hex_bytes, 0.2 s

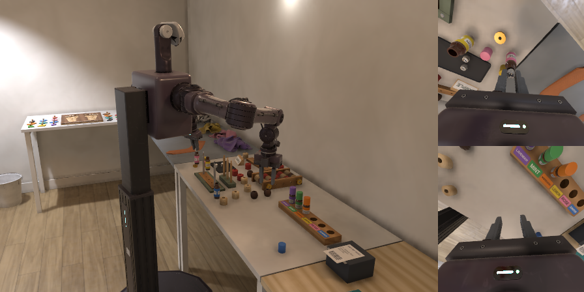R 205 619 1478, 0 100 0, 90 0 -44, 40. L -144 704 2205, 15 97 19, -77 0 63, 17. Base. Camera 809, 0 30 95, 100 0 0

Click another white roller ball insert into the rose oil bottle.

800800800800800800A36812802805800800800FFF800800800
